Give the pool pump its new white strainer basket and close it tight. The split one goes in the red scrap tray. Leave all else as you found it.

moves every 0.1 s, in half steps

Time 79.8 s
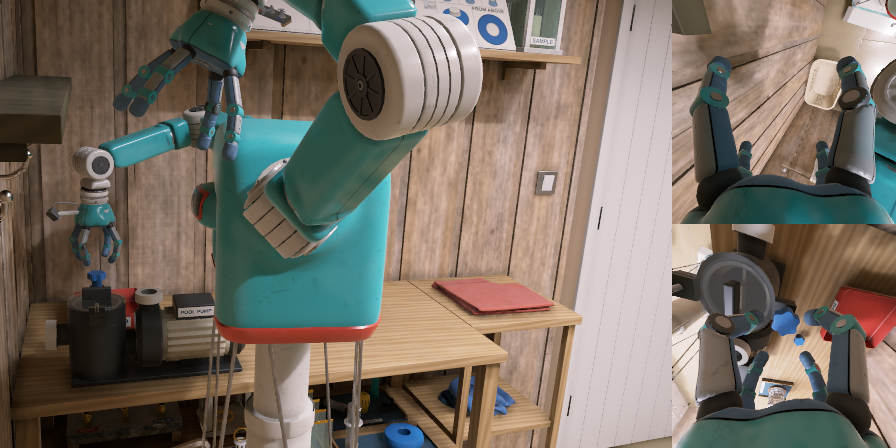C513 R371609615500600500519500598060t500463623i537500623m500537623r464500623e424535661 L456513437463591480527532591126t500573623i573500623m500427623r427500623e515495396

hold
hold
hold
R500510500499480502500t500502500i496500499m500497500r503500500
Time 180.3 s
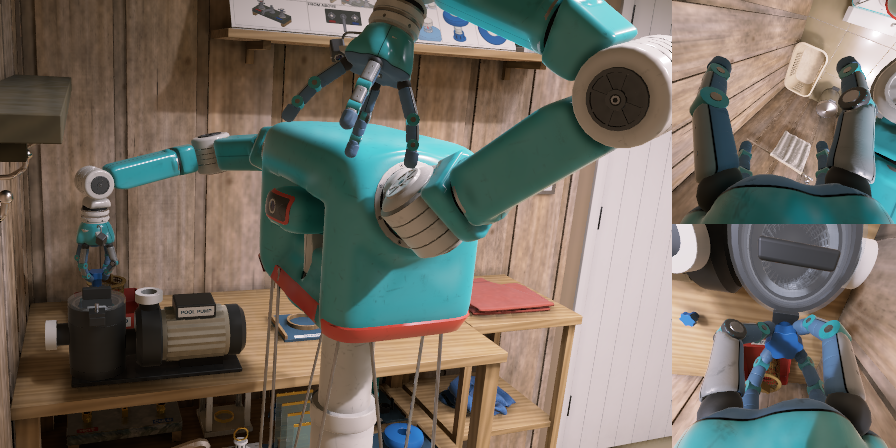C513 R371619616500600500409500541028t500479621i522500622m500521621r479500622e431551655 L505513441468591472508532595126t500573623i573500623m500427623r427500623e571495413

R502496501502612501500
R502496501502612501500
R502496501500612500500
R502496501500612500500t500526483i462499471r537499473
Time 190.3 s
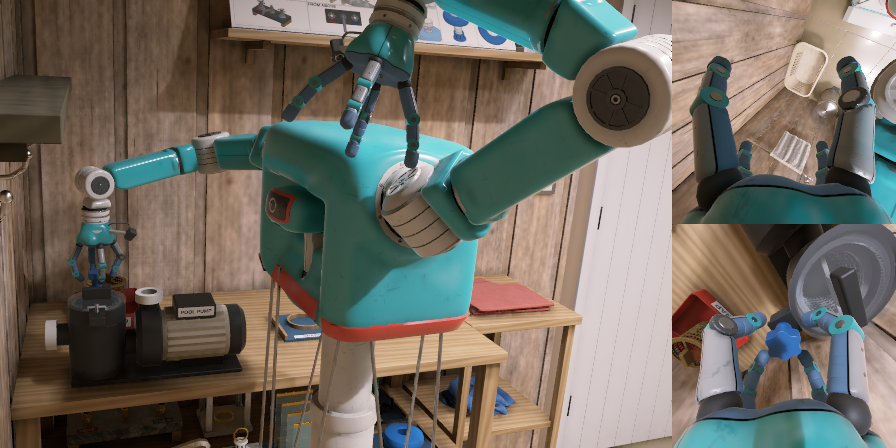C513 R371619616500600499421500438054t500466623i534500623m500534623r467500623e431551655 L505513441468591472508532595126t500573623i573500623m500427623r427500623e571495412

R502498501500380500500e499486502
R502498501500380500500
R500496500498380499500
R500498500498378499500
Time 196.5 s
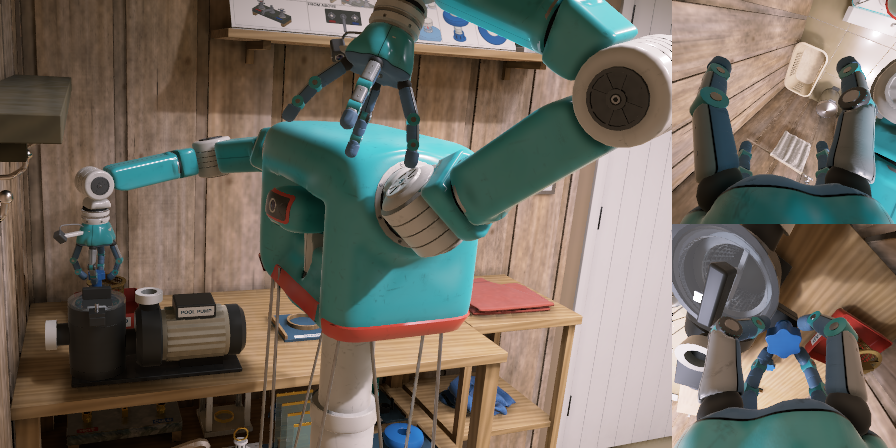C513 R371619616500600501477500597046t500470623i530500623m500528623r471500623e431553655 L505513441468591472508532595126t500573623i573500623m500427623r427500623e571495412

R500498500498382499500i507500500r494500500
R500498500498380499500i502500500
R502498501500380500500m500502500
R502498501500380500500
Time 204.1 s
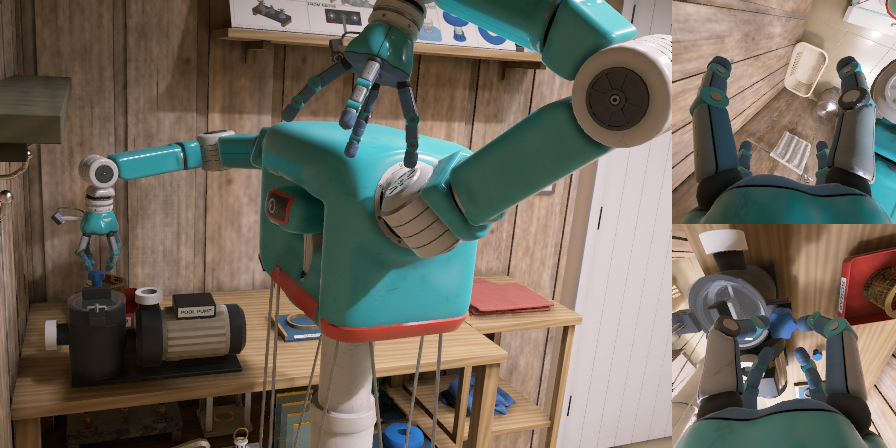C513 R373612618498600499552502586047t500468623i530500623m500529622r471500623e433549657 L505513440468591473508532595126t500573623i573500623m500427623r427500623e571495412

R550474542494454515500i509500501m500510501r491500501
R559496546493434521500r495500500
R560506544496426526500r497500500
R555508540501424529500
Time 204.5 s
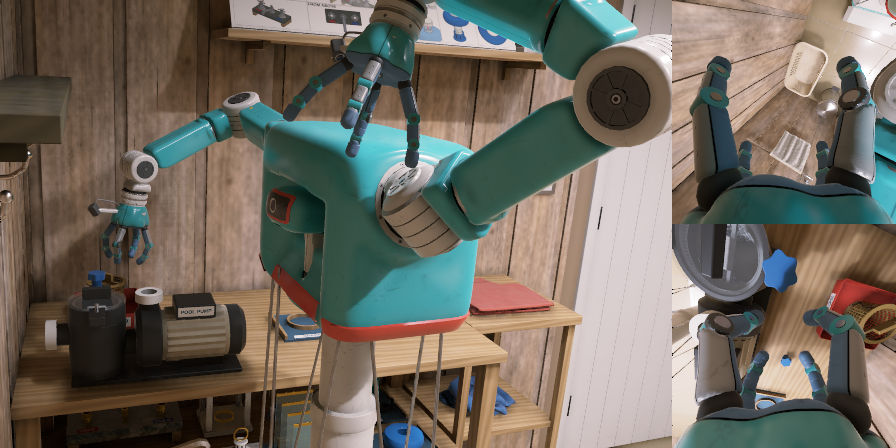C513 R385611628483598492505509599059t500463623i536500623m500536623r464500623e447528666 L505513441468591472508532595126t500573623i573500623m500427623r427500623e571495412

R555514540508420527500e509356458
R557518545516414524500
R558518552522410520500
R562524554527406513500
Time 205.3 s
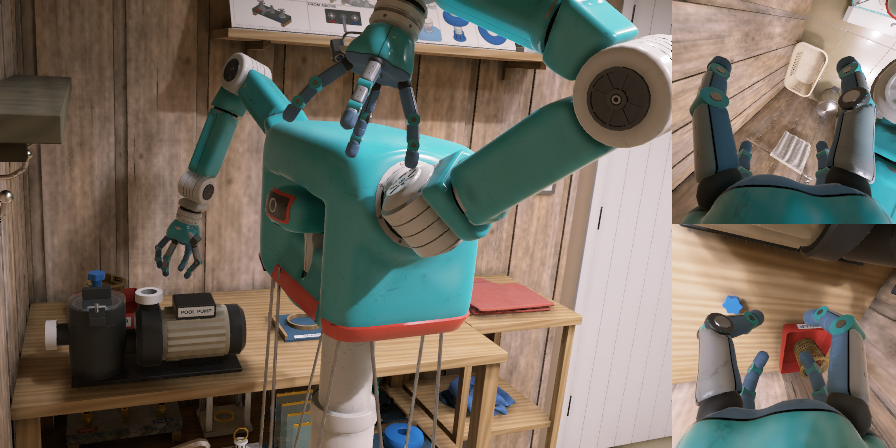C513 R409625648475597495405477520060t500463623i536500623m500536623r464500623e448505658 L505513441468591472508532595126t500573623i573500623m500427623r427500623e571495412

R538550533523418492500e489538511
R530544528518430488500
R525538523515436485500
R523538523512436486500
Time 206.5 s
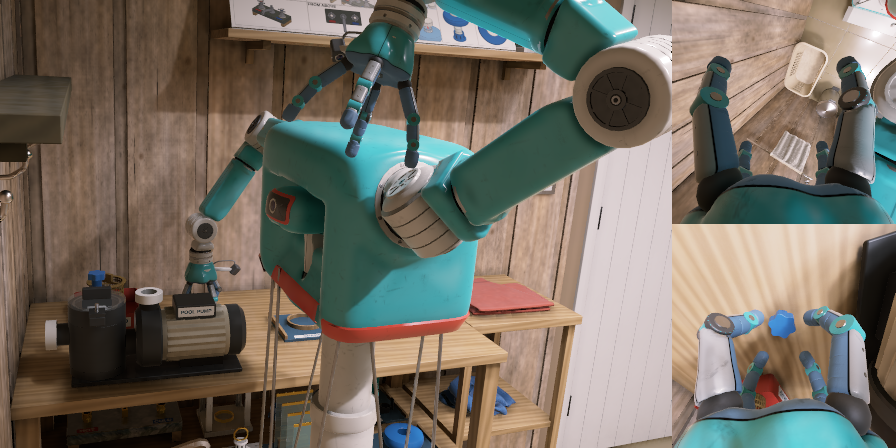C513 R422653660500600500434500425060t500463623i536500623m500536623r464500623e462540673 L505513441468591472508532595126t500573623i573500623m500427623r427500623e571495413

hold
hold
R497512503500484500500t500503500i496500499m500496500r504500500
R494526504500472500500t500504500r505500500
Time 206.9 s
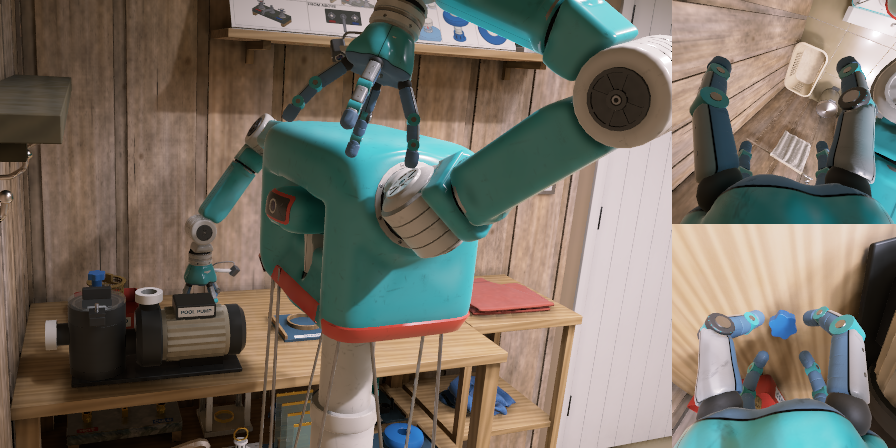C513 R422654660500600500438500422059t500464623i536500623m500536623r464500623e462541673 L505513441468591472508532595126t500573623i573500623m500427623r427500623e571495413

R497534503500472500500t500504500i496500500m500496500
R499536502500476500500t500503500i495500499m500495499r505500499
R499532502502486501500t500509498i485500496m500485496r514500496
R500522500t500502500i496500499m500496499r504500499
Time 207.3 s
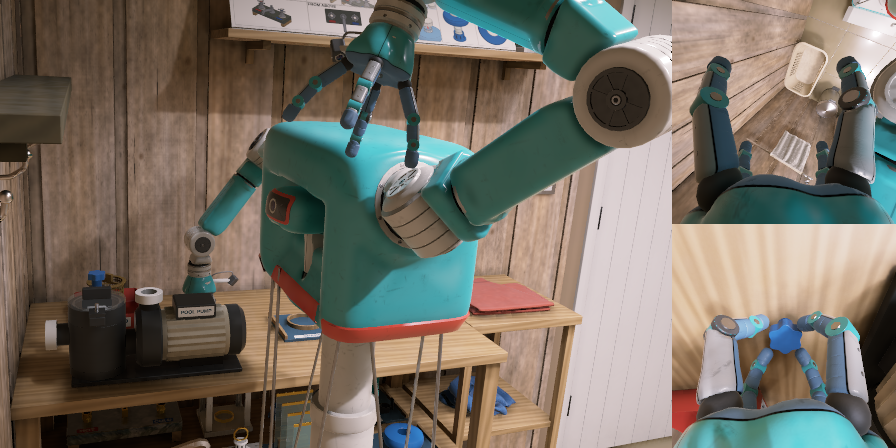C513 R421663661500600500452500412040t500472622i525500621m500525621r475500621e463550672 L505513441468591472508532595126t500573623i573500623m500427623r427500623e571495413

R500510500t500499501i504500501m500504501r496500501
hold
R500498500
Rt500499500
Rt500504500i497500501m500496501r504500501
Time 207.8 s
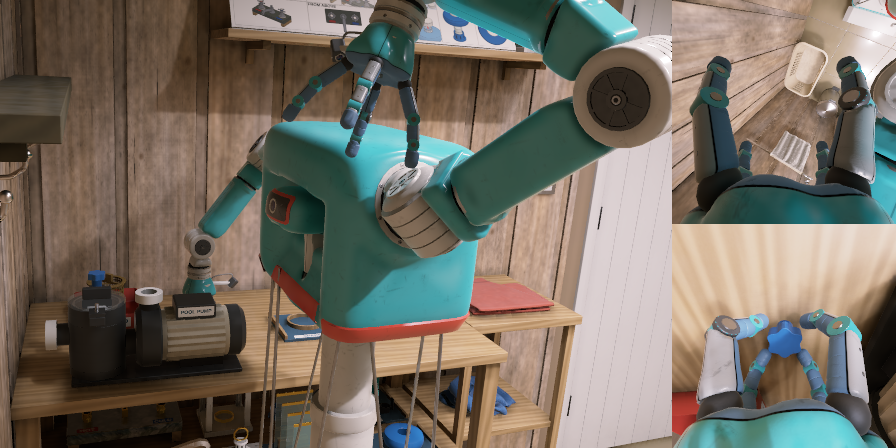C513 R421664661500600501452501412049t500469623i531500623m500532623r469500623e463552672 L505513441468591472508532595126t500573623i573500623m500427623r427500623e571495413

Rt500511500i489500500m500489500r511500500
Rt500511500i489500500m500489500r511500500
Rt500509497i488500496m500487496r512500496
Rt500517491i475500487m500474487r525500487
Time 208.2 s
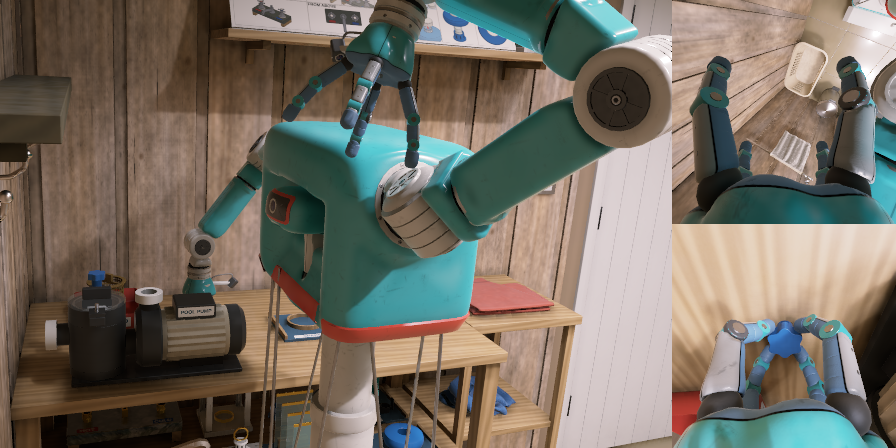C513 R421664661500600501452500412032t500478623i523500623m500524624r477500623e463552672 L505513441468591472508532595126t500573623i573500623m500427623r427500623e571495413

Rt500523486i468500479m500467478r532500479
R500496500t500521488i470500482m500469481r530500482
R500490500t500522488i469500481m500468480r530500481
R500478500t500522487i468500480m500467479r531500480
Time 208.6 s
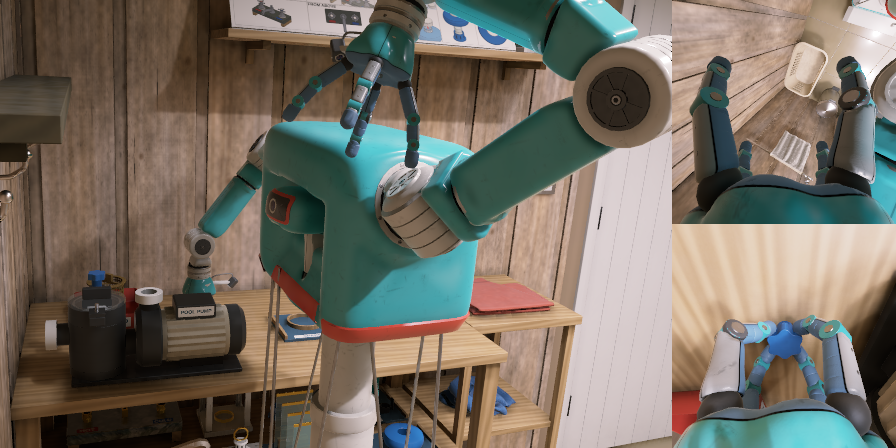C513 R421663661500600501452500412029t500479622i522500622m500522622r479500622e463551672 L505513441468591472508532595126t500573623i573500623m500427623r427500623e571495413

R495460496500498500500m500467478r532500479
R489442491502490501500
R474424478511472500500
R462412467519454497500
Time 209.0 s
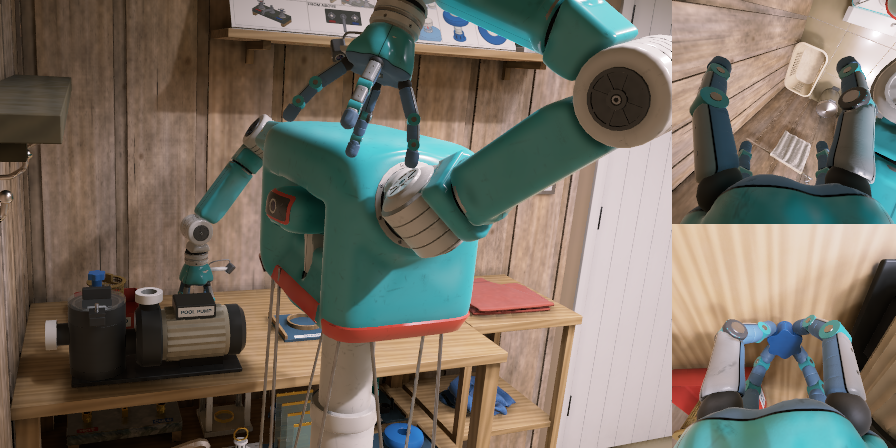C513 R418651658499600504461503408029t500479622i522500622m500522622r479500622e459540672 L505513441468591472508532595126t500573623i573500623m500427623r427500623e571495413

R452408460526436496500
R448410459528424494500
R450414460531420493500
R450414458532420492500
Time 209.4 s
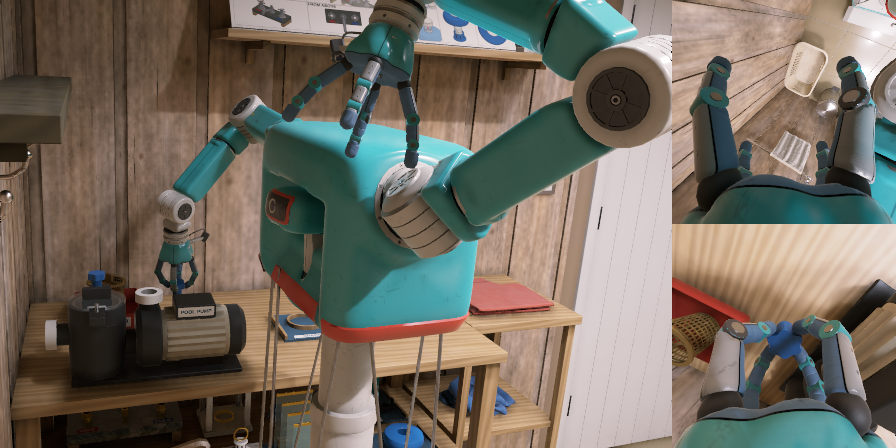C513 R407632650496597524513525404029t500479622i522500622m500522622r479500622e452530668 L505513441468591472508532595126t500573623i573500623m500427623r427500623e571495413

R448414454527418487500
R443414450522416483500
R442422441519416480500
R442432432516416478500
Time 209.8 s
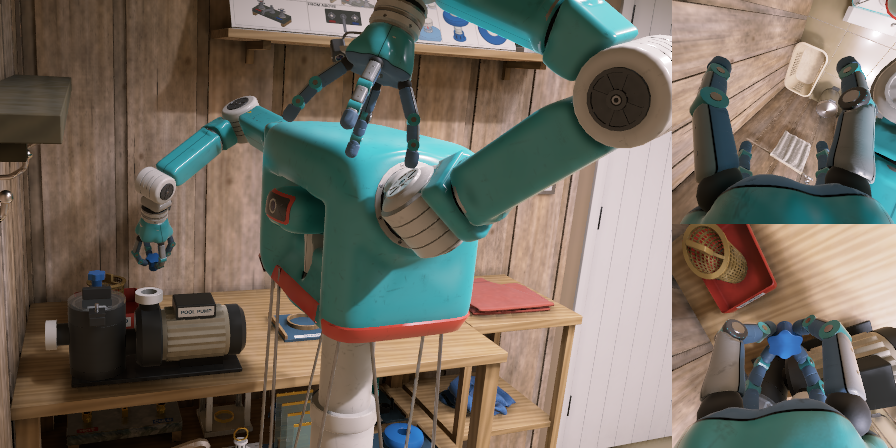C513 R395614638487592536568535436029t500479622i522500622m500522622r479500622e447532666 L505513441468591472508532595126t500573623i573500623m500427623r427500623e571495413

R446448417511416479500
R452462406507414479500
R460472399498416478500
R468478400492420473500
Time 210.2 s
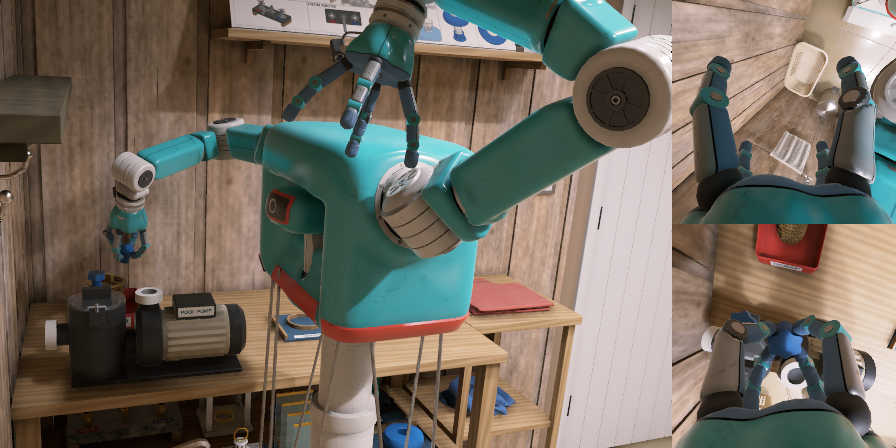C513 R386606621481593532596525485029t500479622i522500622m500522622r479500622e437544661 L505513441468591472508532595126t500573623i573500623m500427623r427500623e571495413

R478482402486420470500
R485482405482422471500
R495482403479426472500
R503486399481430473500
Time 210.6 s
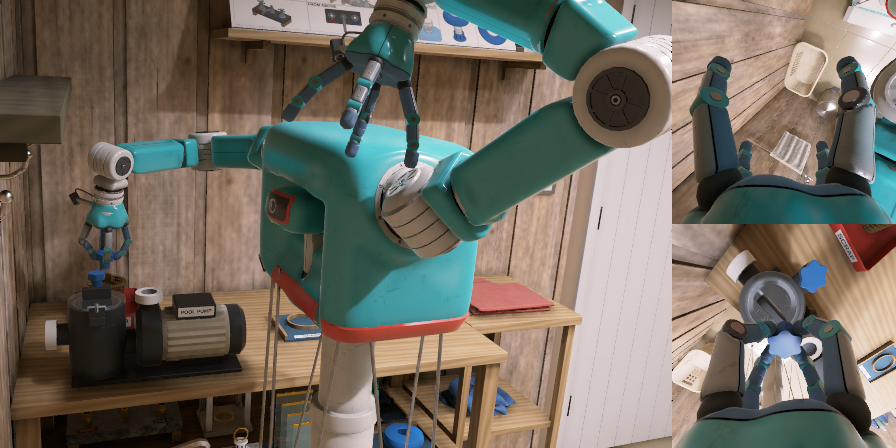C513 R382602599488599512591506540029t500479622i522500622m500522622r479500622e427550652 L505513441468591472508532595126t500573623i573500623m500427623r427500623e571495413

R508498408485448479500
R509512421488468486500
R507524453493484495500
R503526482498494499500
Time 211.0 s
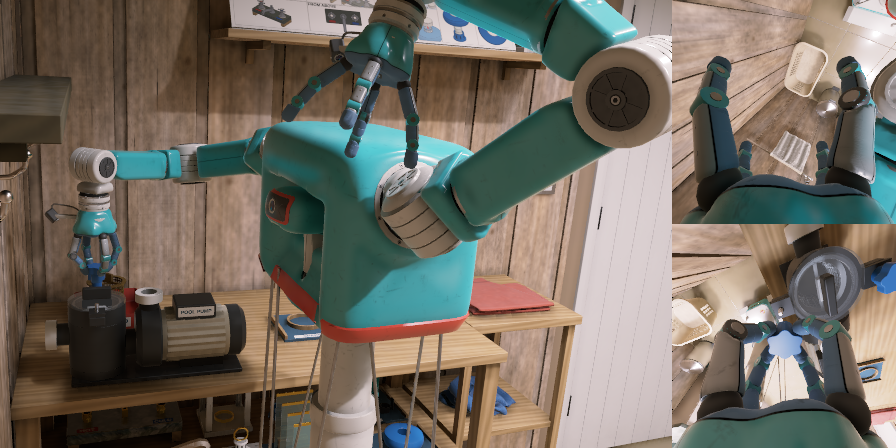C513 R383604579500600500572500569029t500479622i522500622m500522622r479500622e420557642 L505513440468591472508532595126t500573623i573500623m500427623r427500623e571495413

R503516499
R502504501
hold
Rt500523487i468500479m500466477
R500500500
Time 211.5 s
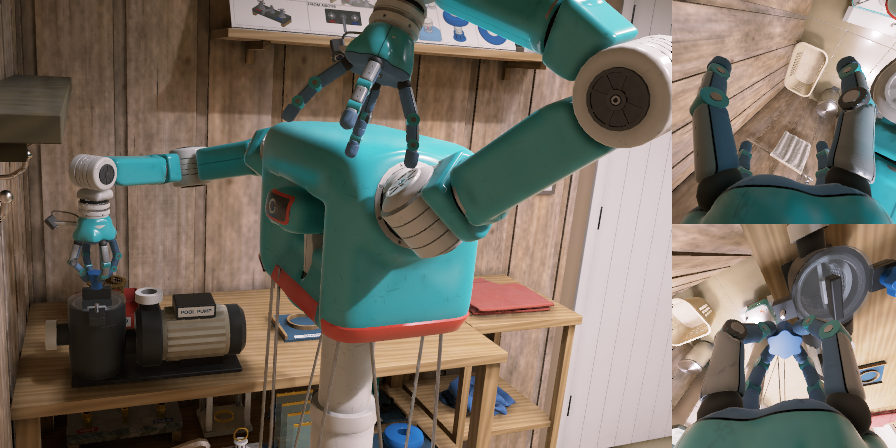C513 R384607579500600500572500569029t500479622i522500622m500522622r479500622e420558642 L505513441468591472508532595126t500573623i573500623m500427623r427500623e571495413

R501512498
R500524496
R500532496
R501534498
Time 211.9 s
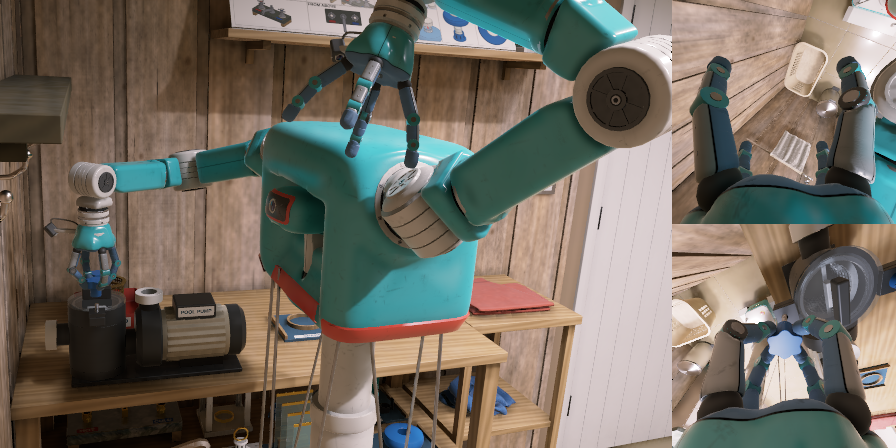C513 R383612578500600500572500569029t500479622i522500622m500522622r479500622e420561641 L505513441468591472508532595126t500573623i573500623m500427623r427500623e571495413

R502528501
R502520501
R500516500
R500514500
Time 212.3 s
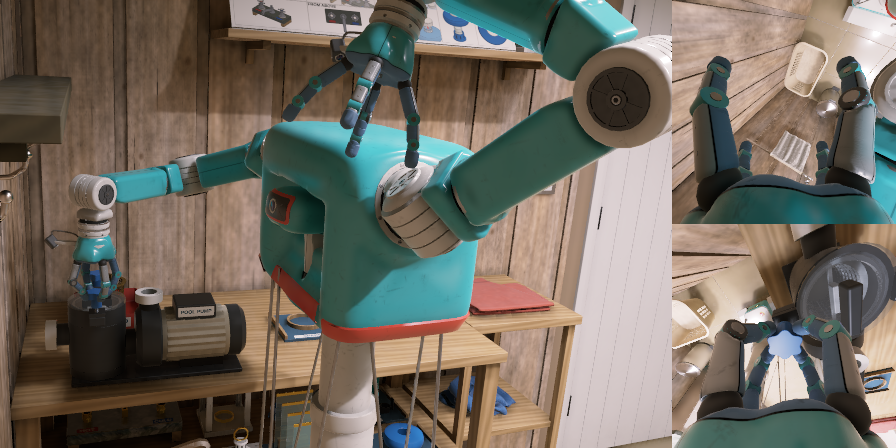C513 R383617578500600500572500569029t500479622i522500622m500522622r479500622e421563641 L505513441468591472508532595126t500573623i573500623m500427623r427500623e571495413

R500508500
hold
hold
hold
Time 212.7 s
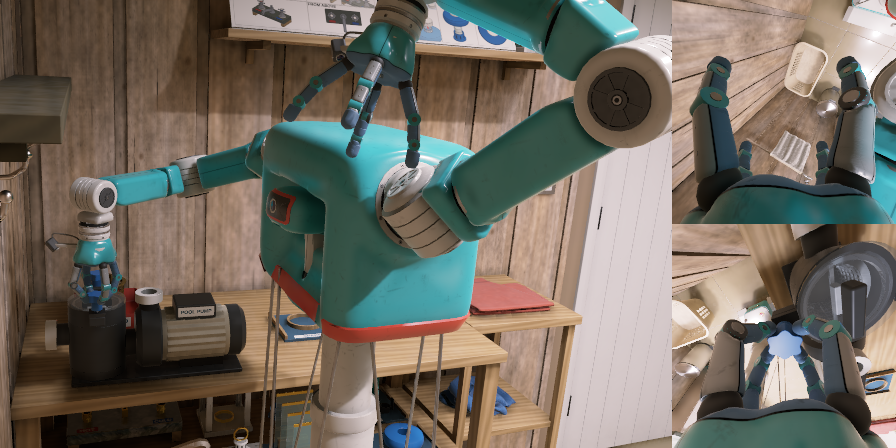C513 R384618578500600500572500569029t500480622i522500622m500522622r479500622e421563641 L505513441468591472508532595126t500573623i573500623m500427623r427500623e571495413

R498500499500524500500
R500500500500550500500
R500500500500576500500e508522497
R500500500500596500500
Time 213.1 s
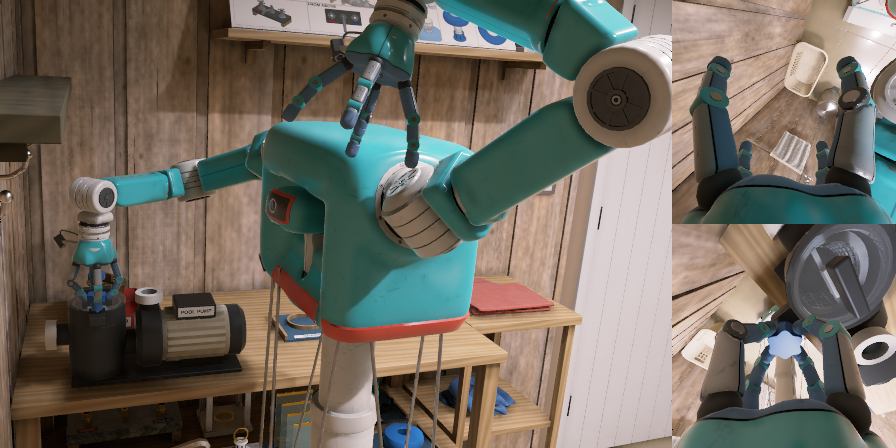C513 R384618578500600500594500534029t500480622i522500622m500522622r479500622e421566640 L505513441468591472508532595126t500573623i573500623m500427623r427500623e571495412

R500500500500608500500
R500500500500610500500
R500500500500610500500
R501500498500608500500
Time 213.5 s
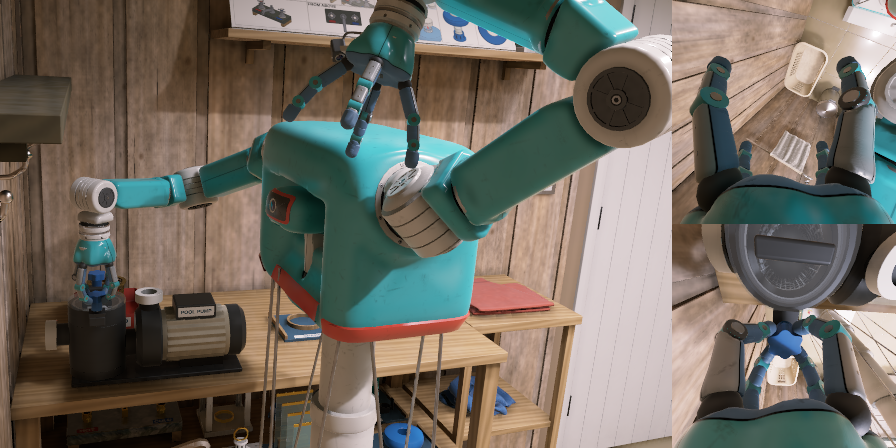C513 R384618578500600500590500456029t500479622i522500622m500522622r479500622e423570640 L505513441468591472508532595126t500573623i573500623m500427623r427500623e571495412

R501500498500608500500
R501500498500610500500
R501500498500610500500
R501500498500608500500e502510494
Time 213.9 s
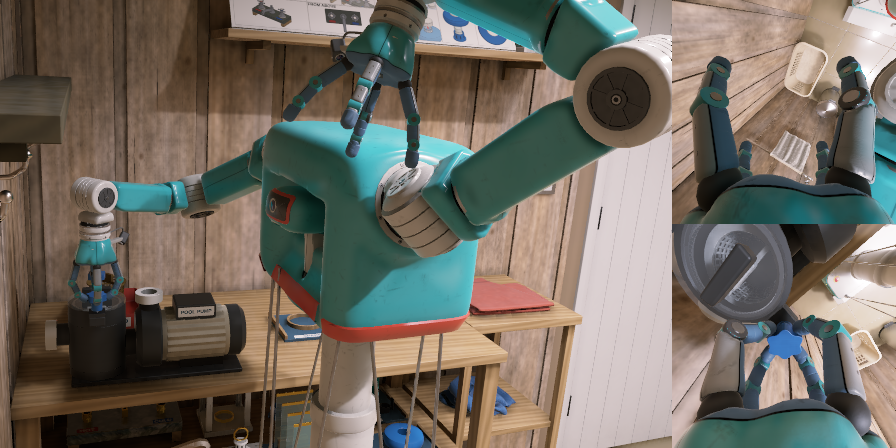C513 R384618579500600500530500405029t500479622i522500622m500522622r479500622e425575638 L505513441468591472508532595126t500573623i573500623m500427623r427500623e571495412

R501500498500608500500
R501500498500610500500e498498499
R499500497500610500500
R499500497500608500500e498498499
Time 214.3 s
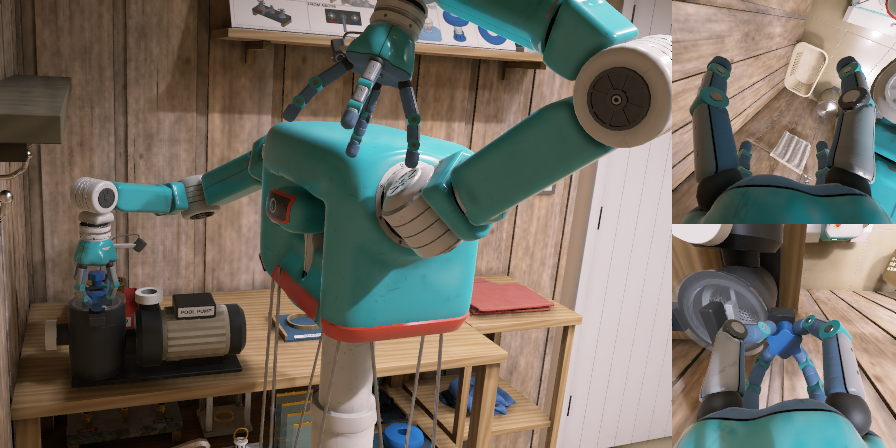C513 R384618579500600500453500412029t500479622i522500622m500522622r479500622e425575638 L505513441468591472508532595126t500573623i573500623m500427623r427500623e571495412

R499500497500608500500
R499500497500610500500e497494501
R499500497500610500500
R499500497500608500500e498500499
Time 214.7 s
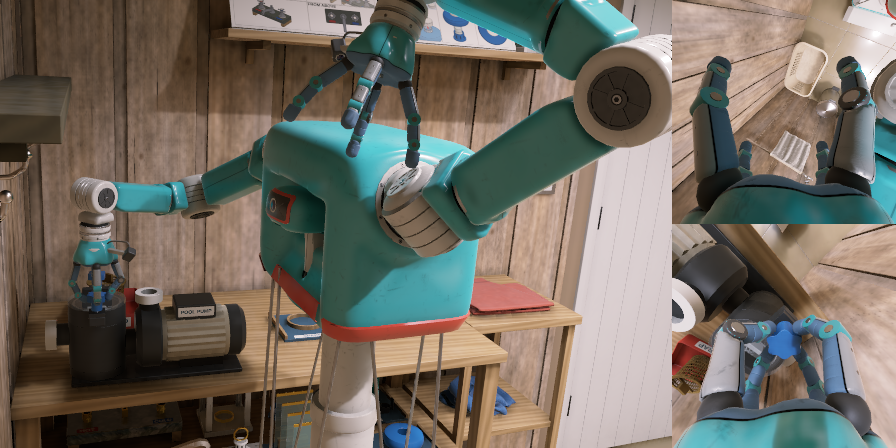C513 R384618579500600500404500473029t500479622i521500622m500522622r479500622e425575638 L505513441468591472508532595126t500573623i573500623m500427623r427500623e571495412

R499500497500608500500e500500500
R499500497499610502500e501504498
R498500499500610500500e500500500
R498500499500608500500
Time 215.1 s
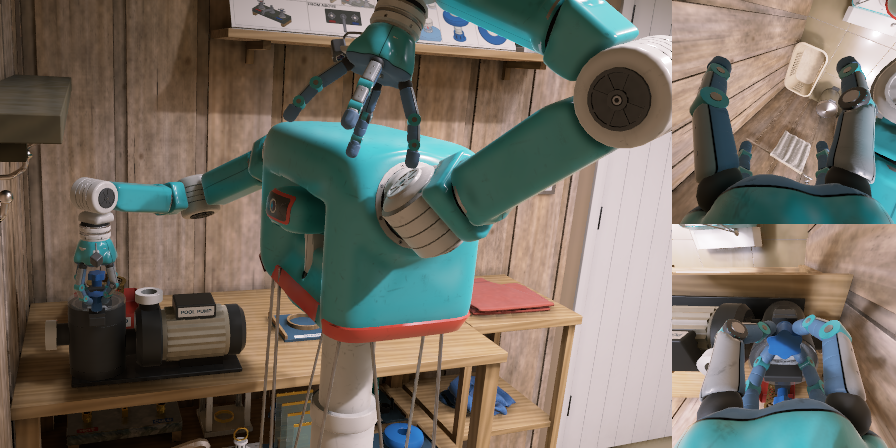C513 R384618578500600500414500550029t500479622i521500622m500522622r479500622e425575638 L505513441468591472508532595126t500573623i573500623m500427623r427500623e571495413

R498500499500610500500e499500497
R498500499500610500500
R498500499500610500500e503514493
R498500499502600501500
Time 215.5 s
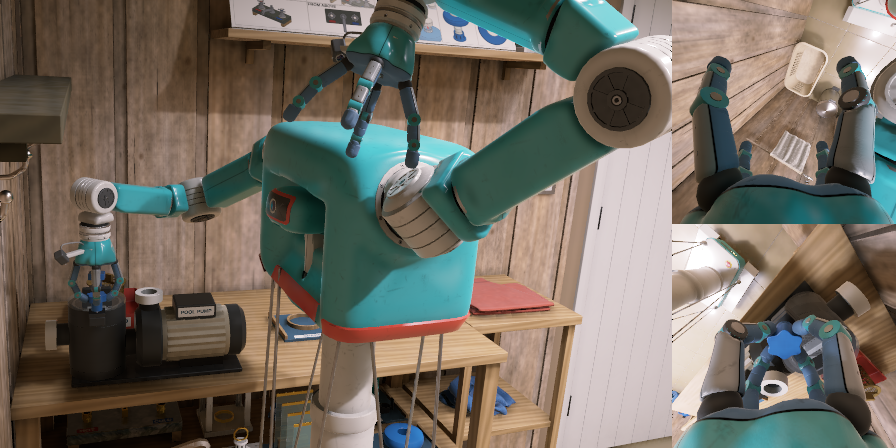C513 R384618578500600500476500597029t500479622i521500622m500522622r479500622e425577637 L505513441468591472508532595126t500573623i573500623m500427623r427500623e571495413

R497500501502564501500
hold
R497500501500506500500
hold
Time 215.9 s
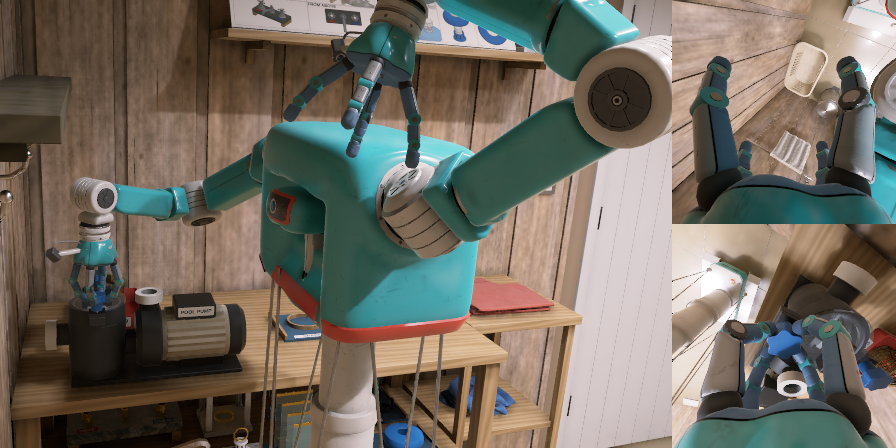C513 R384619578500600500495500600029t500479622i521500622m500522622r479500622e426579636 L505513441468591472508532595126t500573623i573500623m500427623r427500623e571495413

hold
Rt500518491i475500487m500473484r526500486
R497500501500498500500t500506497i491500496m500490496r510500496
R497500501500494500500t500499500i501500500m500501500r499500500
R497500501500484500500t500498500i502500500m500502500r498500500
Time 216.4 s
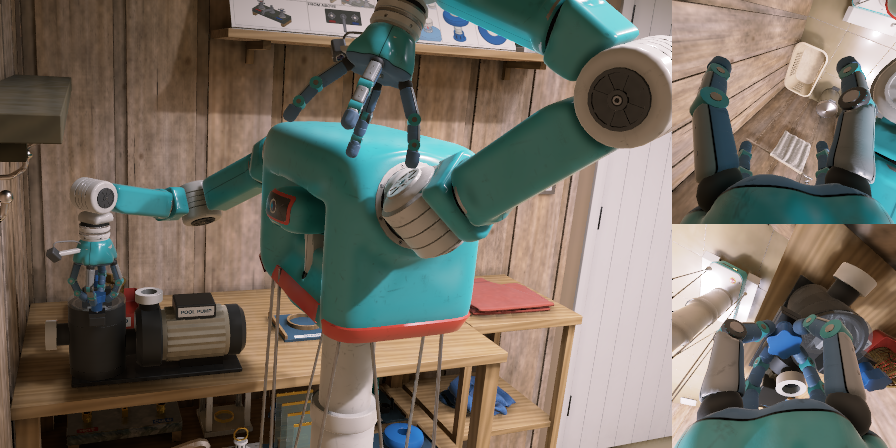C513 R384618578500600500492500600033t500478622i523500622m500524623r477500622e426579636 L505513441468591472508532595126t500573623i573500623m500427623r427500623e571495413

R498500499500456500500t500497500i503500500m500502500r498500500
R500500500500426500500t500496500i504500500m500503500r497500500
R500498500500402500500t500490500i508500501m500508500r491500500
R502496501500388500500t500489500i508500501m500509500r491500500
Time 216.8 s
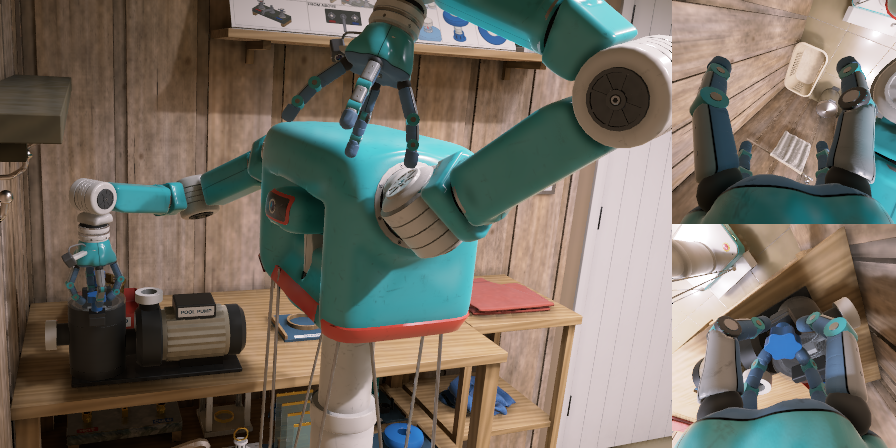C513 R383619578500600500446500584042t500472622i527500622m500528623r473500623e424575638 L505513441468591472508532595126t500573623i573500623m500427623r427500623e571495413

R502496501498382499500t500493501m500506501
R502498501498380499500t500498500m500503500
R500498500500380500500t500501500i502500500
R500498500500380500500t500501500
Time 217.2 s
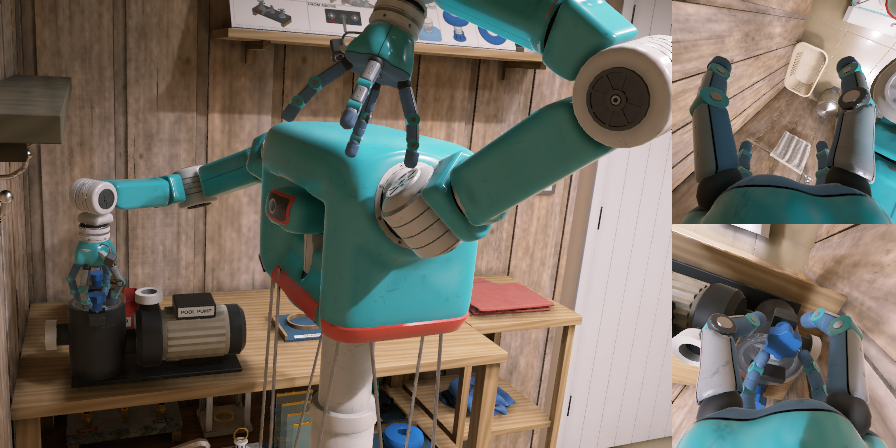C513 R383619578500600500400500500054t500466623i533500623m500534623r466500623e423570639 L505513441468591472508532595126t500573623i573500623m500427623r427500623e571495413

R500498500500380500500
R502498501500380500500
R502496501498380499500
R503496499499380497500
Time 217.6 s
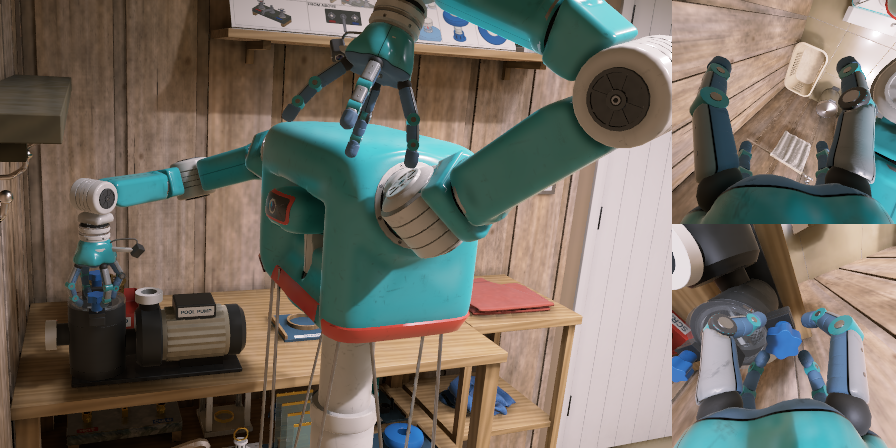C513 R384619578500600500437500422054t500466623i533500623m500534623r466500623e421565641 L505513441468591472508532595126t500573623i573500623m500427623r427500623e571495413

R500498500500380500500
R500498500500380500500
R502498501500380500500
R502496501500380500500
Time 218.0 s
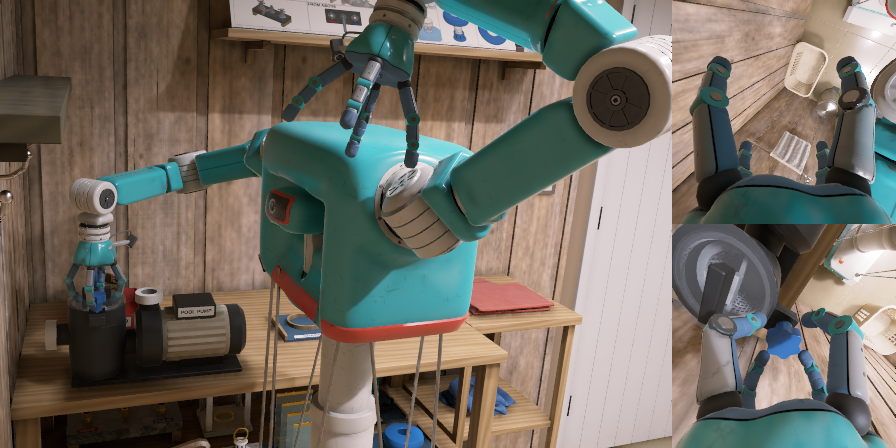C513 R384619578500600500522500402054t500466623i533500623m500534623r466500623e420561641 L505513441468591472508532595126t500573623i573500623m500427623r427500623e571495413

R502498501498380499500
R502498501498380499500
R500496500500380500500
R501498498500380500500
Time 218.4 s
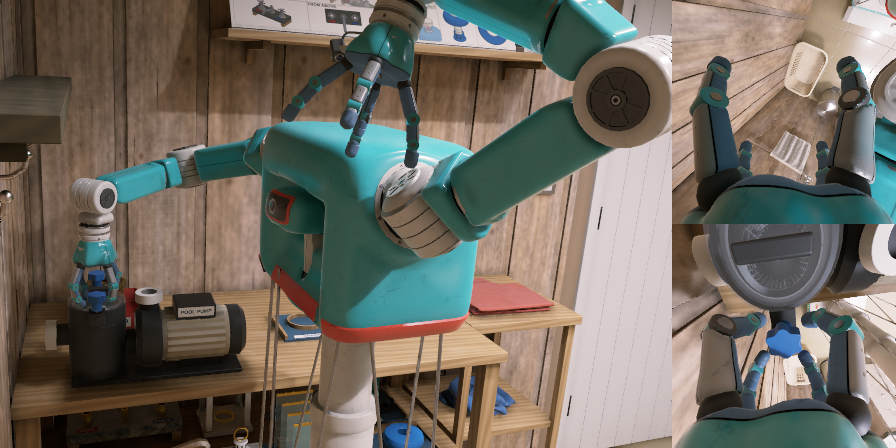C513 R384618578500600500590500456054t500466623i533500623m500534623r466500623e419558641 L505513441468591472508532595126t500573623i573500623m500427623r427500623e571495413

R501498498498380499500
R502498501498380499500
R501498503500380500500
R502496501500388500500
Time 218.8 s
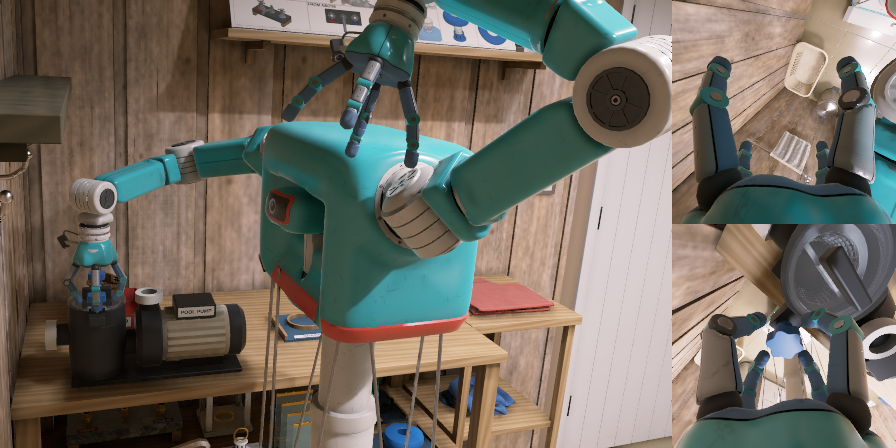C513 R384619578500600500591500542054t500466623i533500623m500534623r466500623e418555641 L505513441468591472508532595126t500573623i573500623m500427623r427500623e571495413

R500496500500428500500
hold
hold
hold
Rt500508500i492500500m500492500r507500500
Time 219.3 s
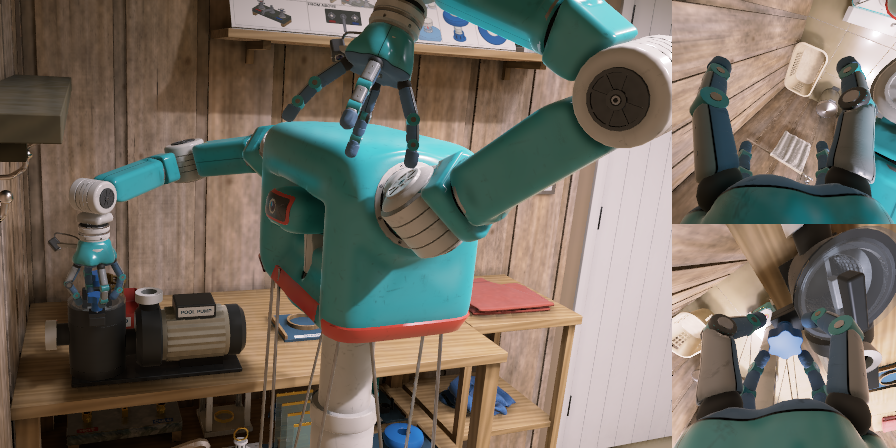C513 R383618578500600500580500560054t500467623i533500623m500534623r466500623e418554641 L505513441468591472508532595126t500573623i573500623m500427623r427500623e571495413

Rt500511500i489500500m500489500r511500500
Rt500511500i489500500m500489500r511500500
Rt500504500i495500500m500495500r509500500
Rt500504500m500495500r504500500
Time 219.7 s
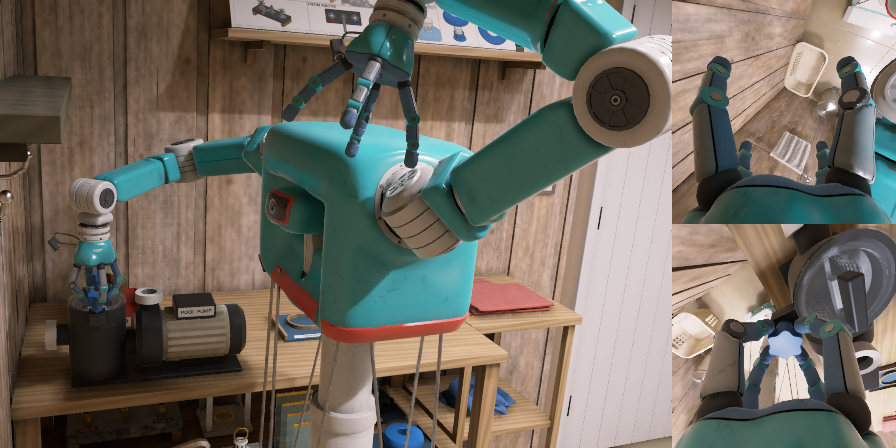C513 R383618578500600500580500560034t500477623i524500623m500525623r477500623e418554641 L505513441468591472508532595126t500573623i573500623m500427623r427500623e571495413

Rt500501500m500499500r499500500
Rt500512495i482500492m500483492r515500493
Rt500522488i468500481m500469481r530500482
R502498501498514499500t500520489i471500483m500471483r527500484
R502498501500542500500t500516491i476500487m500476487r523500488
